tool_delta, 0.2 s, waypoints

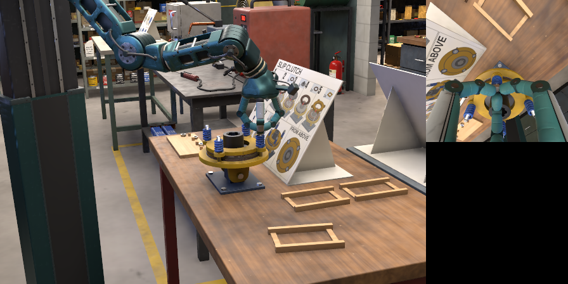R 107 382 1317, 0 100 0, -90 0 -43, 8, tips 0 -11 134, 12 7 137, -10 6 135. Base. Camera 529, -1 29 96, 100 4 0

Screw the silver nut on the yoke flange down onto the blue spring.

R499499505500500543502t500497504i500500500m498501503 B499500500
